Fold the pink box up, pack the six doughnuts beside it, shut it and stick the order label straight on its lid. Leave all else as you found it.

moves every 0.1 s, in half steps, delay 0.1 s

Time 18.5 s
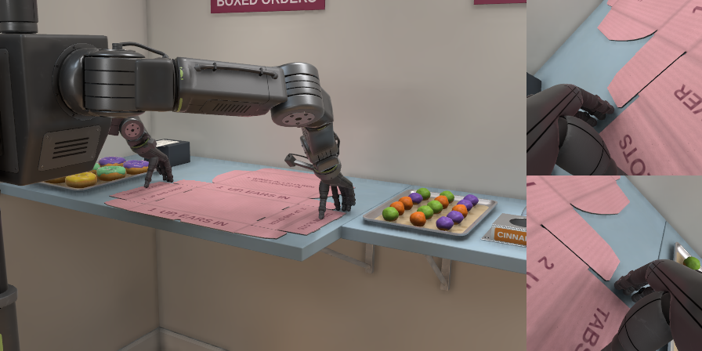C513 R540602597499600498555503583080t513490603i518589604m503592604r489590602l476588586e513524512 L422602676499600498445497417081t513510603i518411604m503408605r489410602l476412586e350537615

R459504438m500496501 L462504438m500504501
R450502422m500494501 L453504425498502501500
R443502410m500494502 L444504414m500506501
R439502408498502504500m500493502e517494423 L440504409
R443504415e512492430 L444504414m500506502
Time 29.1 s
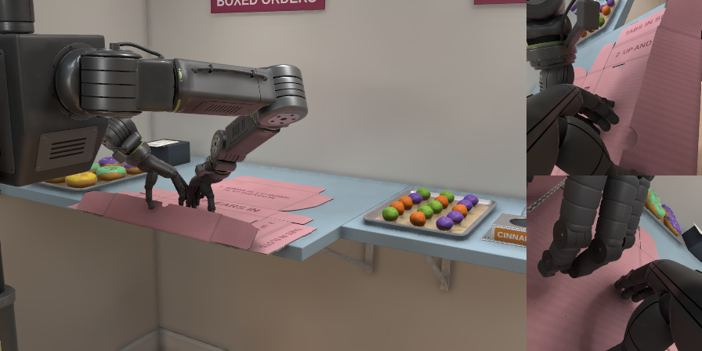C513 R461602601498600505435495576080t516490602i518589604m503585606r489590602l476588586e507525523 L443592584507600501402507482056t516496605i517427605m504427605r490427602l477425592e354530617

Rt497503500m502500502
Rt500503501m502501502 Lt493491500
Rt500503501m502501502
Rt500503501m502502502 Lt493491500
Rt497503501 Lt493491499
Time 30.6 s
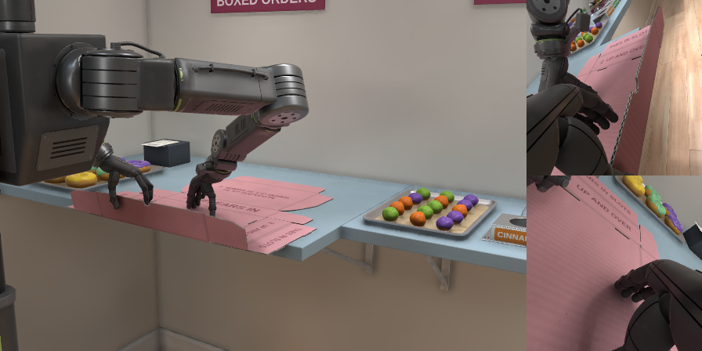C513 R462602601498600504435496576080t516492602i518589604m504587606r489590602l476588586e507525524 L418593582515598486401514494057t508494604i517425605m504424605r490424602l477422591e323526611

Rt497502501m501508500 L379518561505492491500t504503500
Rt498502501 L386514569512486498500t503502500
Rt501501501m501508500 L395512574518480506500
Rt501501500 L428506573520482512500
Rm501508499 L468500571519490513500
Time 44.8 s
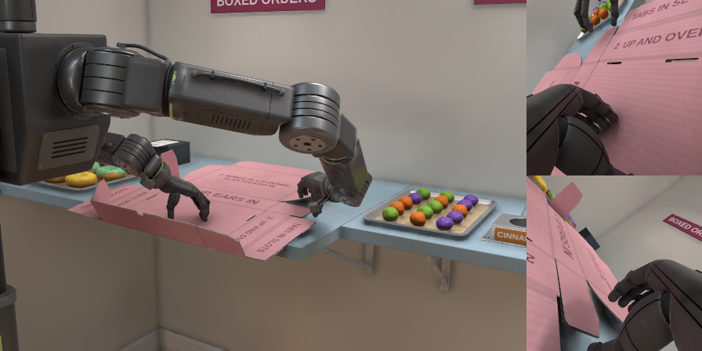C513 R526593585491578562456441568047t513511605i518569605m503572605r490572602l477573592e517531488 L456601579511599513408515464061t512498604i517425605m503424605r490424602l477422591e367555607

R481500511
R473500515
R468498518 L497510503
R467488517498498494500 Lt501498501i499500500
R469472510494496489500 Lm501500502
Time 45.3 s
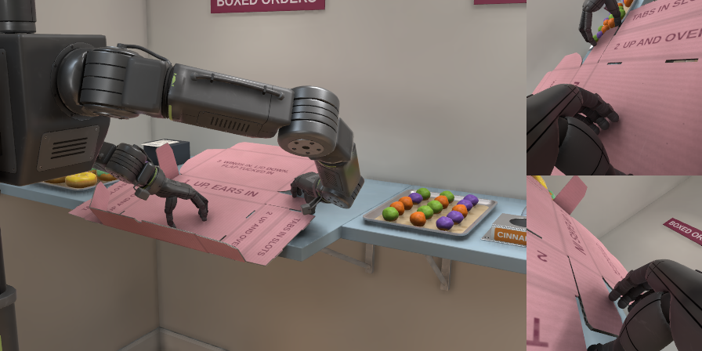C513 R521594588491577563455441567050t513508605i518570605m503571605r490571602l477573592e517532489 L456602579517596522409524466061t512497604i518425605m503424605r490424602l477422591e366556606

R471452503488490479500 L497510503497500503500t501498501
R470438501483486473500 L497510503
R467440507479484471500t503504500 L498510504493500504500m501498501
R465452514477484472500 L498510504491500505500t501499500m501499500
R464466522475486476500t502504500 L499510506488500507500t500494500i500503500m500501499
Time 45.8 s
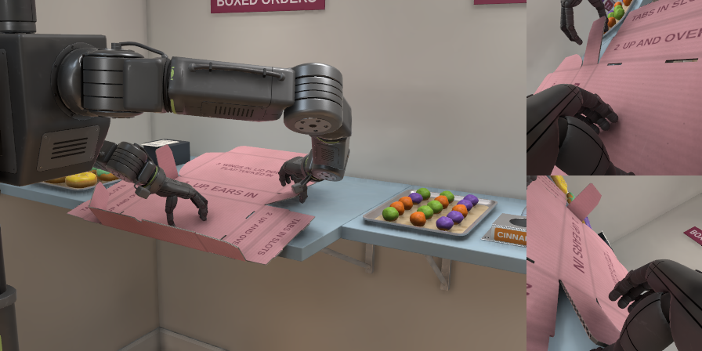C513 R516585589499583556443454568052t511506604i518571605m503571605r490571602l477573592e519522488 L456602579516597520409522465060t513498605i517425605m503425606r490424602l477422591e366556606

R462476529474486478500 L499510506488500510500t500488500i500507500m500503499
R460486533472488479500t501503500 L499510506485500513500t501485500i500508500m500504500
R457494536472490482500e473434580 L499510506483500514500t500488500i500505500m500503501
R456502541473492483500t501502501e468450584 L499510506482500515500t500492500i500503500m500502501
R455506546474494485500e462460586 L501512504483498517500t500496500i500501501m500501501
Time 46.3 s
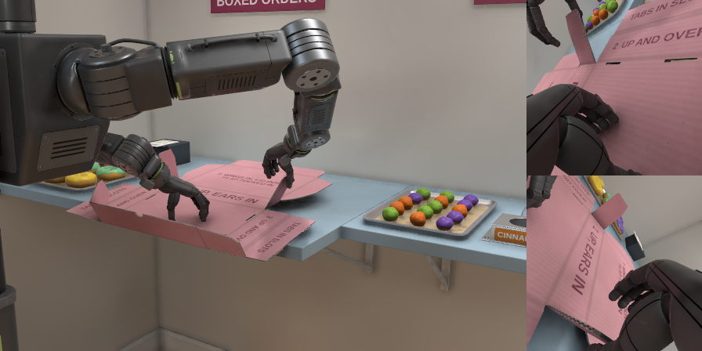C513 R507581595509592537430480568049t513509604i518571605m503571605r490571602l477573592e515503505 L456601579507599509407510464055t513493605i517427605m503426605r490424602l477422591e368553608

R452510548476496486500e459472586 L501514504484498518500t500498500m500500501
R447512549478500489500t501500500e458484581 L501516504486498517500t500499500i500499500
R444516549482502494500t499500500e460498577 L498518504489500515500t501500500
R442522549486504499500e462508568 L497518503492500515500t500501500
R443530544488504502500e466518559 Lt500504499i501496500m500498500
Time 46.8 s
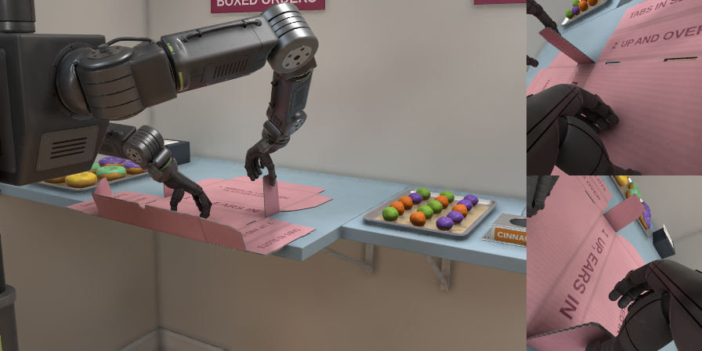C513 R498583604516596522427496569049t514509605i518571605m503571605r490571602l477573592e508500519 L457601579498600500407498463053t513493605i517428605m503426605r490424602l477422591e370551608

R449536539490504503500t499500499e468526555 Lt500504500m500497501
R457542533493504504500e471530547 Li501495501
R465546527494504502500e475534542 L497520500
R473550520497504503500 Li500494501
R480550517498504501500 Lm500497501
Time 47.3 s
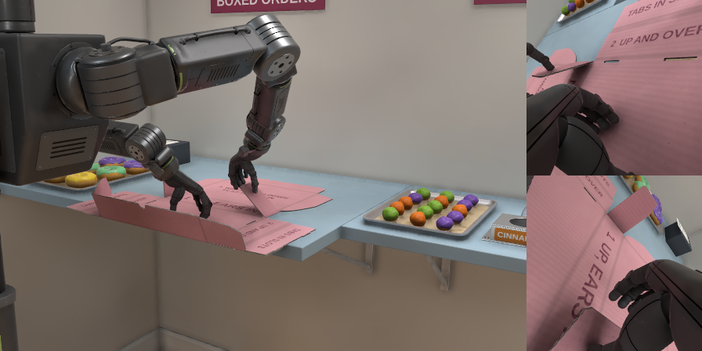C513 R487592613515598514430500571050t512508604i518571605m503571605r490571602l477573592e500506532 L457601580496600498407496463058t513497605i518427606m504426605r490424602l477422591e370550609

R488538510 Li500493500m500496501
Li501492499
hold
Li501491499m500496501
hold
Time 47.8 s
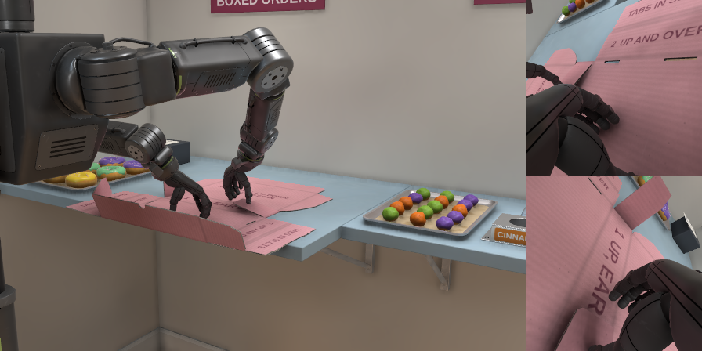C513 R484597614514598513431500572050t512508604i518571605m503571605r490571602l477573592e499510534 L456601580496600499407496463059t513497605i518427605m504425605r490424602l477422591e370550609

Rt501501501 Li500490499
hold
R504502499t501500501 Lm499495501
R507504499 Li500489499
hold
Li500489499
Rt500500499 Li501488499
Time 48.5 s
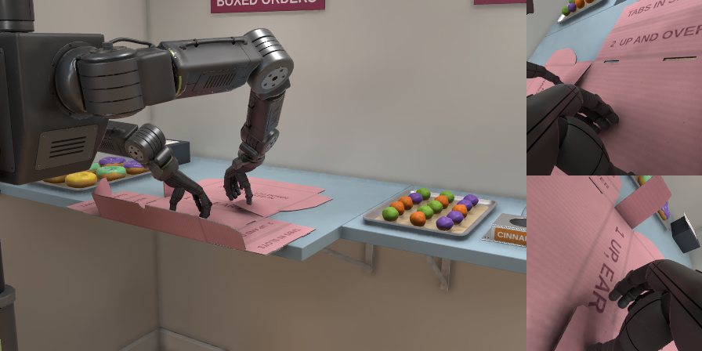C513 R485598614515598514431500572050t513508605i518571605m503571605r490571602l477573592e499510534 L456601579496600499407496463059t513497605i517426605m503425605r490424602l477422591e370550609

Lm500495502
hold
Li501487498
R505492496t500506500i500495500m500495500r500495500l500495500
R508478491502498499500 L496518498i500504500
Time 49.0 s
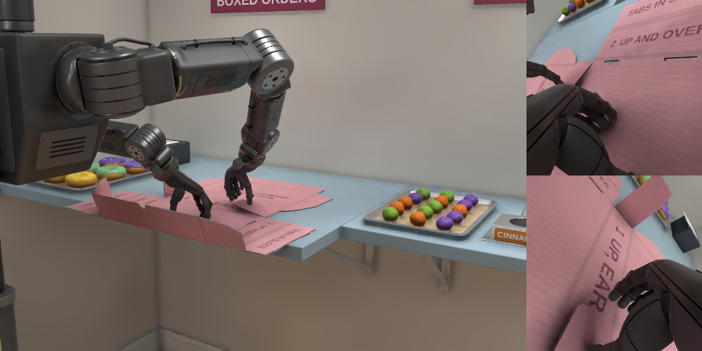C513 R485598614514598513431500572050t513508604i518570605m503571605r490571602l477572592e499510534 L457601580496600499407496463064t513497605i518415604m504427604r490424602l477422591e371550609

R514464486503496497500i500495500m500495500r500495500l500495500 L493516498i499509501m499492503
R517460483505494496500t500504500i500495500m500495500r500495500l500495500 Li499509501m499491503
R522462479505494496500t500504500i500495500m500495500r500495500l500495500 Li499507501
R525466480505494496500t500504500i500495500m500495500r500495500l500495500 Li500506501m499491503
R529470476506494495500t500504500i500495500m500495500r500495500l500495500 Li500506501
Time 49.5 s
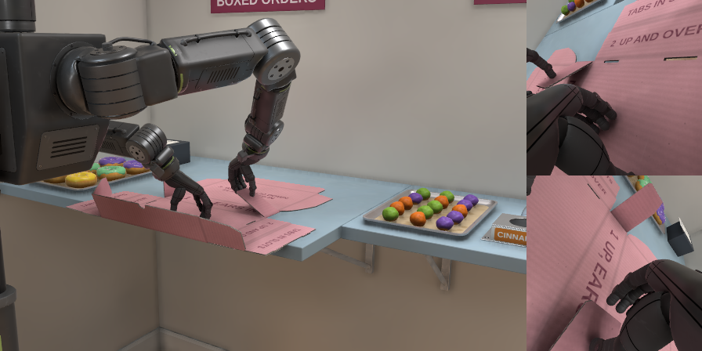C513 R489591611516597517429500570034t513515604i518562605m503562605r490563602l477563592e503504529 L457601580496600499407496463061t513497605i517421605m503426604r490424602l477422591e371550609

R534474475506494495500t500504500i500495500m500495500r500495500l500495500 Li500506501
R537476469506492495500t500504500i500495500m500495500r500495500l500495500 Li500506501m499490503
R538480468505492493500t500504500i500495500m500495500r500495500l500495500 Lm499490502
R537486469505494493500t500504500i500495500m500495500r500495500l500494500 Li500505500
R532492473506496495500t500504500i500494500m500495500r500495500l501494500 Lm499489502
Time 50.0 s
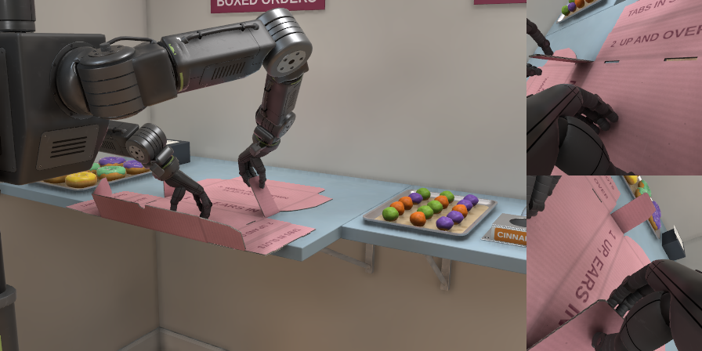C513 R496585605519596522425500566021t513521604i517554605m503555605r490555602l476556592e508501520 L457601580496600499407496463060t513497605i517425606m503426605r490424602l477422591e371550609

R528496477505498496500t500504500i500494500m500495500r500495500l501494500
R522500479503496497500t500504500i500494500m500495500r500495500l500494500
R519502482503498497500t500505500i500494500m500495500r500494500l500495500 Lm499488502
R517502483503498497500t500505500i500494500m500495500r500494500l500495500 Li501500500
R513500487t500505500i500495500m500495500r500494500
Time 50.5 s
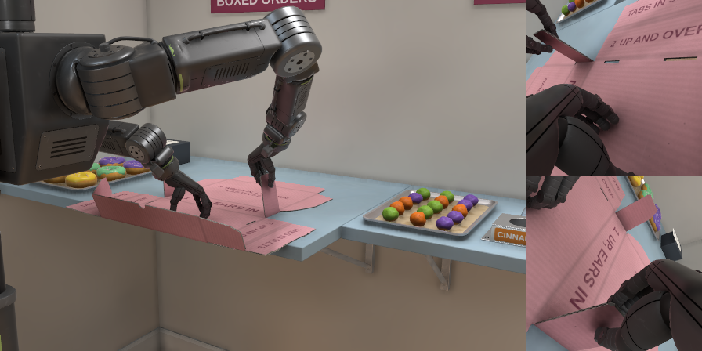C513 R502584600521594526423500564007t513527604i518546606m503547605r490547603l477547592e511502514 L457601580496600499407496463059t513497605i517427605m503426605r490424602l477422591e371550609

R506500492t500505500m500495500 Li501499500m499488501
Rt500506498i500495498m500498499r500498499l500497500 Li500499500m499487501
Rt502521491i499488495m501496497r501496498l500495500 Li500498500
Rt505533482i498482491m501492495r501494497
Rt506535478i497481489m501491494 Li500498500
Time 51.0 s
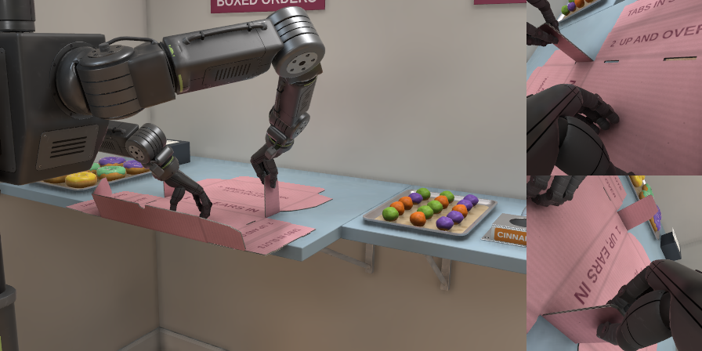C513 R503584599522594526423500564000t512531604i519541605m504543605r490544603l476541592e511502513 L457601579496600499407496463059t513497605i518427605m503425605r490424602l477422591e371550609

R499500498t506535479i496480489m500490495 Li500497500
R491496486r501493497e506498485
R483492470e508490475 Lm499487501
R473492458e507480468 Li500496500
R466496453497502503500e502472475
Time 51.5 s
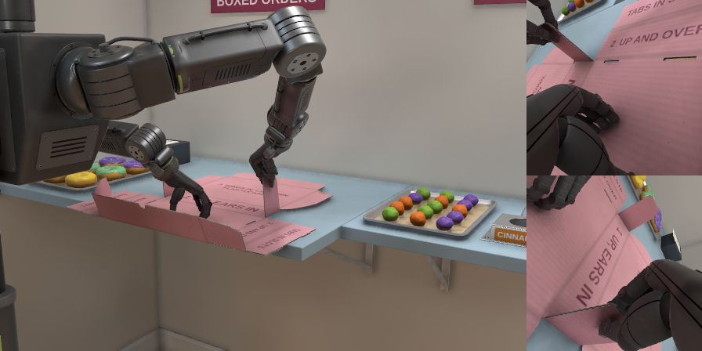C513 R502584597522594527423500564000t511531604i518540605m501542605r489543602l477539592e512501511 L456601579496600499407496463059t513497605i518426605m503425605r490424602l477422591e371550609

R462502454495506504500e497468484
R459506456494510505500e495470491 Li499495500
R458514462494516505500e495478497
R459520466492520506500t511535479i497480489e497490500 Li499494500m499486502
R461524472492520506500e500502503 Li499494499m500486501
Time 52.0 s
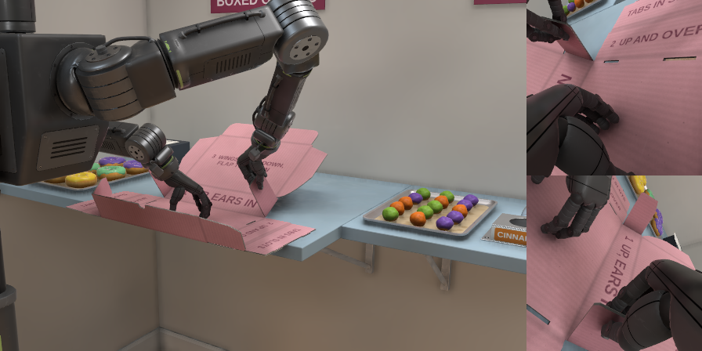C513 R493584588523594524427500569000t508532604i518540605m501542605r489543602l476539592e512495507 L456601579496600499407496464060t513497605i518426606m503424605r490424602l477422591e370550609

R462526479494516508500e504516502
R447530487493510511500l504500499e531588469 Li500499500
R461528488495514509500t512535479i497480488l506498498e548662426 Li501503500
R476530484495522507500e540710404 Le503504497
R492528478495526504500t511536478i497478487m502493496r500498499l509498499e513706409 Li501503500
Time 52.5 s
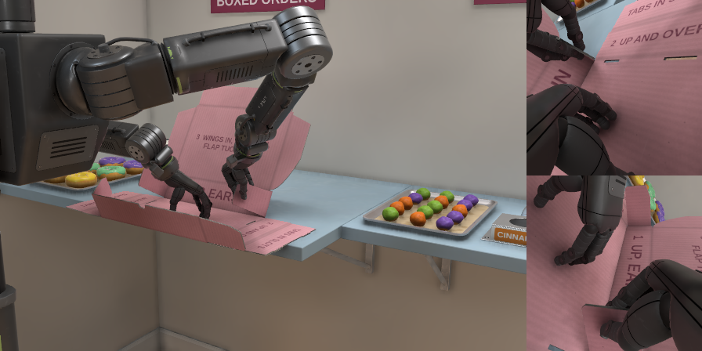C513 R484590585520596518434499576000t510531604i518541605m502541604r490541601l474541592e517515499 L457601580496600499407496463061t513497605i517422605m504426605r490424602l477422591e371550609

R496524480497522503500e496646439 Li500503501m499484502
R500516487497514503500l503497499e492582465
Rl499497498 Li500504501
Lm499485501
Li500503500m498485501
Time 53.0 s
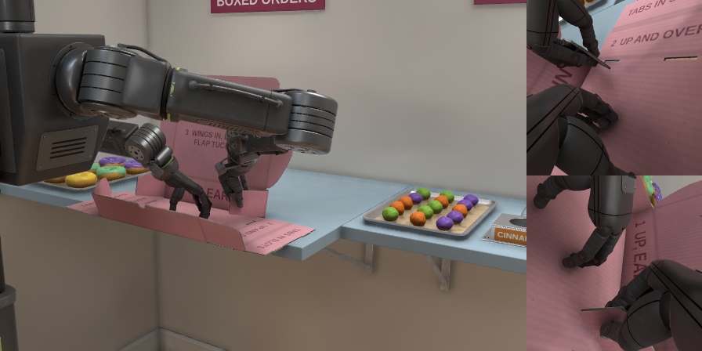C513 R484592583521597514443500582000t510531604i518540605m502541604r489542602l478542592e517534491 L456601579496600499407496463061t513497605i517423606m504425605r490424602l477422591e371550609

R499508498
R487514500500504503500t512536478l499497499e486552493 Lm498484501
R486522499500512503500e469602479
R491530495500516503500e465606477
R495530491500514503500l498498500e472572482 L496514501
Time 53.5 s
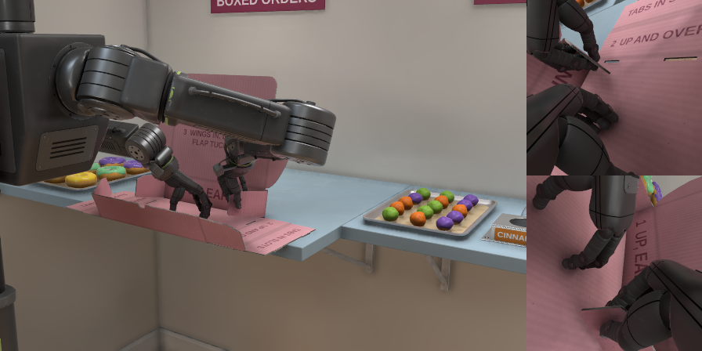C513 R482594583521597514445500584000t511531604i518541605m502541604r489542601l477541591e513546489 L457601579496600499407496463060t513497605i517425606m503425605r490424602l477422591e371550609

R498528494e484540490 L488480502e500478510
R499526498498504501500e488526495 L478440508e493440526
R500520500 L462414523497504503500i500499500m499492500e468420537
R500514497 L442410540499510498500i500498500m501509500e434420537
L423428561501518494500m501512500e391440528
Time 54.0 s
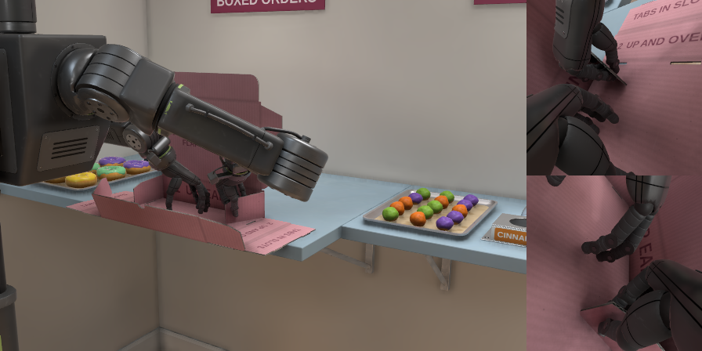C513 R482597583522597513449500586000t513532604i518541605m502541604r489541601l476541592e511551488 L452591582494600498407494464067t513497605i517426606m502410606r490424602l477422591e366539614

L413444580504524492500m501511499e362456516
Rt510535478i497477487r501498500l499498499 L405456592504528492500m501506499
L402464595502528493500
L400470593500530497500
L399474592499530498500
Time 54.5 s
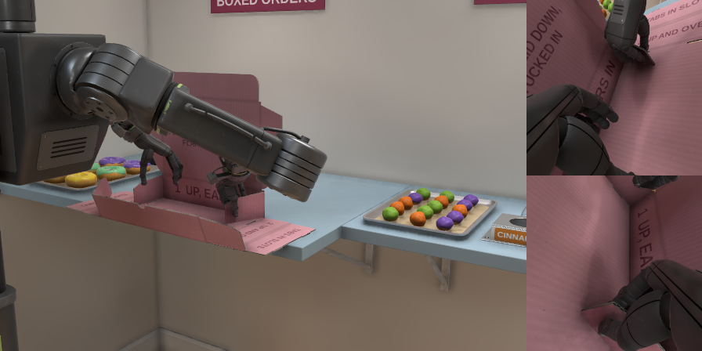C513 R482597583522597513449500586000t513532604i518541605m502541604r490542602l476541591e511551488 L436581598499600500402499480061t513497605i517424606m503423606r490424602l477422591e341532615

L399478592500532500500
L397482588500532500500
L392488582500530500500
L385494575500526500500
L382504567501524502500
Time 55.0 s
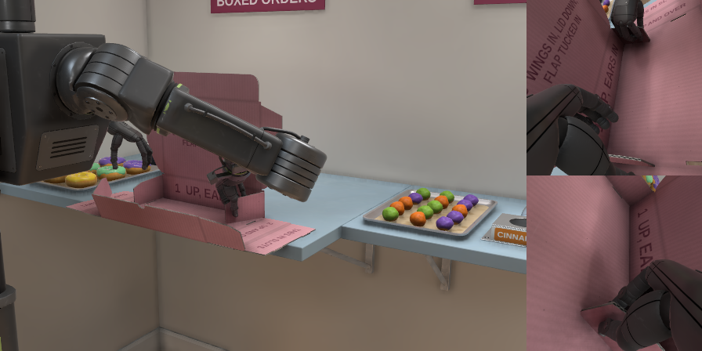C513 R482597583522597513449500586000t513532604i518541605m502541604r490542602l476541591e511551488 L411576619501600500400501505061t513497605i517424606m504424606r490424602l477422591e314524606

L379510561501522502500
L381518557501520502500
Ri497476486m502493497r500497499l500498500 L383524553500518500500
L386534535498518494500
L388544510496520485500
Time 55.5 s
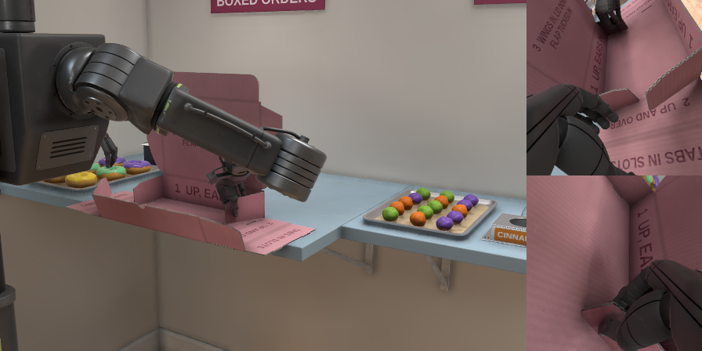C513 R482597583522597513449500586000t513532604i518541605m502541604r490542602l476541591e511551488 L387579632501600500402501518061t513497605i517424606m504424606r490424602l477422591e304522599

L392554483494518474500
L398564462492518465500
Rt509535479r501497499l500497499 L418574464488516461500
L440584475487514459500
L465582490489510465500
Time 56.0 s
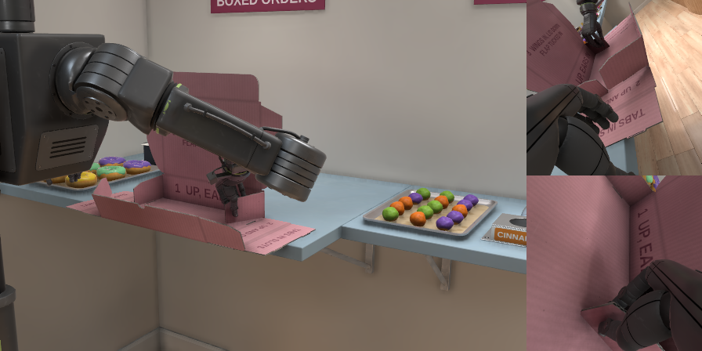C513 R482597583522597513449500586000t513532604i518541605m502541604r489541603l476540592e511551488 L364592629523597492408524531061t513497605i517424606m504424606r490424602l477422591e295522590

L485574497493506472500
L496564501495504478500
L500562500496504483500e528562515
L512570495496504485500e532576510
L525582487494502487500e535586505
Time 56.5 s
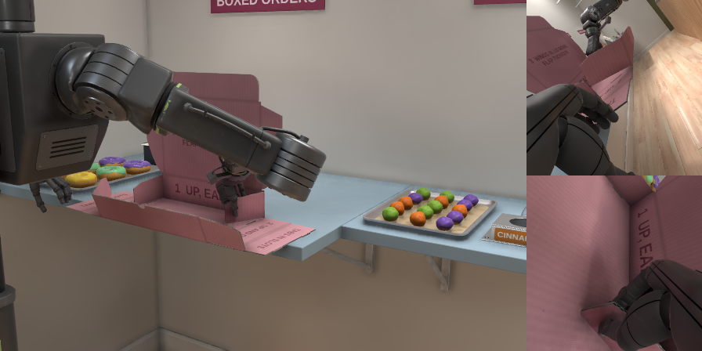C513 R482597583522597513449500586000t513532604i518541605m502541604r489541603l476540592e511551488 L361608628541590484417544534061t513497605i517424606m504424606r490424602l477422591e302534595

L546570480e531572500
L560546476e519552495
L550518479e508528494
L531504487
hold
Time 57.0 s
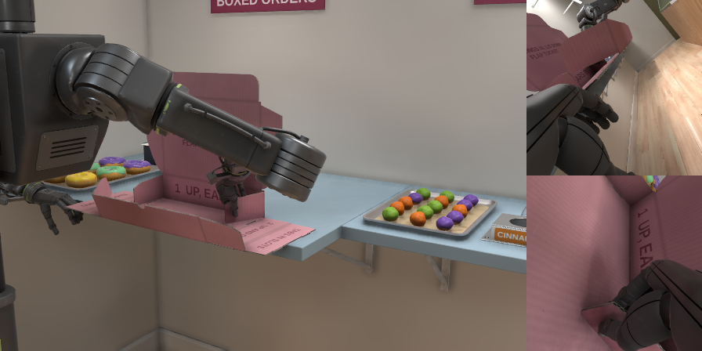C513 R482598583522597513449500586000t513532604i518541605m502541604r489541603l476540592e511551488 L370619625545587482419549533061t513497605i517424606m504424606r490424602l477422591e306544594

hold
Ri497475485
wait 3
L503498495
hold
hold
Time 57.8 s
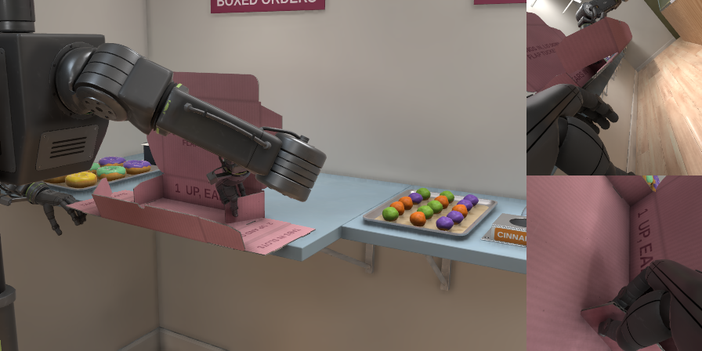C513 R482598583522597513449500586000t513532604i518541605m502541604r489541603l476540592e511551488 L371619624545587482419548533061t513497605i517424606m504424606r490424602l477422591e306544594

hold
R502516496 L504468499
Re493516498 L506438498e474470490
L509412495m499501499e464456485
R503516495 L512408493
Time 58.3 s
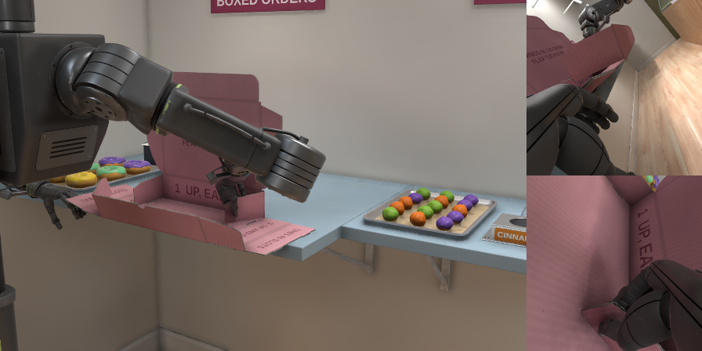C513 R482598583522597513449500586000t513532604i518541605m502541604r489541603l476540592e510552488 L372611624545588482419548533060t513497605i517424606m503425605r490424602l477422591e302540593

Rt506535478i497479488m502492495r501494497l501498499 L517406489
L523410486m500499500
L530414480
L536418475m500498500
R503516495 L544424469
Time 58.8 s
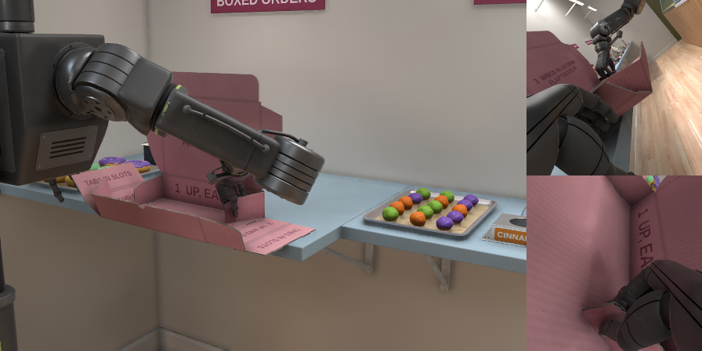C513 R482598583522597513449500586000t512532604i518541605m502541604r489541602l476540591e510553488 L376594621545588482419548533060t513497605i517424606m503426605r490424602l477422591e298531591

L552430462m501498500
L559438459
L565448456500502500500m501497500
L571460454503504503500
L576470450502508506500
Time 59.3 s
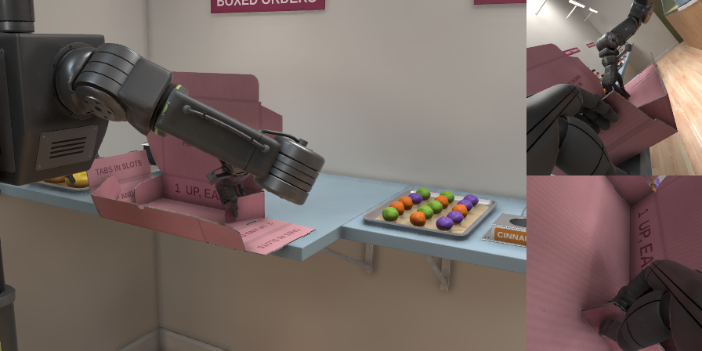C513 R482598583522597513449500586000t512532604i518541605m502541604r489541602l476540591e510553488 L387580613544588482419548533060t513497605i517424606m504425605r490424602l477422591e296525590

L578484450505510509500m500497500
L580496452507514515500m500497500
L574514457511518522500
L564528465514522530500m500501500
L548546476520522533500i501496499e566542542
